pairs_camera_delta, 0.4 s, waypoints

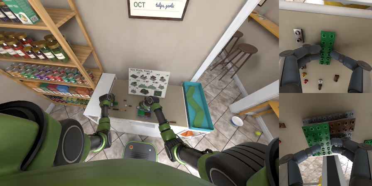R 38 171 926, 0 54 84, 99 13 -8, 23, tips 0 -20 127, 12 20 129, -12 21 130. L -288 113 1028, 0 54 84, 14 -83 54, 22, tips 0 20 129, 12 -19 130, -12 -19 131. Base. Camera 946, 0 -54 -84

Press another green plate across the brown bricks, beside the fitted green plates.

R: position x=+0 y=-18 z=-27 rotation rx=-0.1 ry=+0.0 rz=+0.0 grip=+4 thumb thumb_x=+0 thumb_y=-3 thumb_z=+2 index index_x=+0 index_y=+2 index_z=+1 middle middle_x=+0 middle_y=+1 middle_z=+1 | L: position x=+0 y=+0 z=+1 rotation rx=+0.1 ry=+0.0 rz=+0.0 grip=-22 thumb thumb_x=+0 thumb_y=-8 thumb_z=+0 index index_x=+0 index_y=+8 index_z=+0 middle middle_x=+0 middle_y=+8 middle_z=+0 | base forward=+0 left=+0 turn_left=+0.0
